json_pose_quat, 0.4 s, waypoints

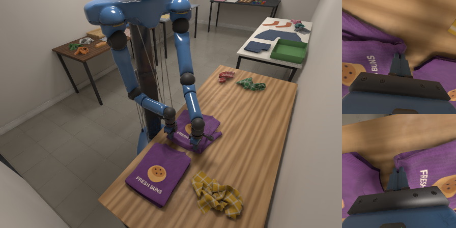R 430 -75 841, 0 0 -100, -49 87 0, 5. L 597 18 840, 0 -1 -100, 48 -88 1, 4. Base. Camera 1134 -432 1798, -65 34 -68, 49 87 -4
{"right": {"position": [0.430, -0.075, 0.841], "rotation": [0.002, -0.251, 0.968, -0.002], "gripper": 0.005}, "left": {"position": [0.597, 0.018, 0.840], "rotation": [0.003, 0.968, 0.249, 0.000], "gripper": 0.004}, "base": [0.000, 0.000, 0.000]}

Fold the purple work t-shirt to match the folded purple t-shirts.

{"right": {"position": [0.433, -0.079, 0.838], "rotation": [0.001, -0.251, 0.968, 0.001], "gripper": 0.000}, "left": {"position": [0.600, 0.014, 0.838], "rotation": [0.000, 0.968, 0.249, 0.000], "gripper": 0.000}, "base": [0.006, -0.011, -0.001]}
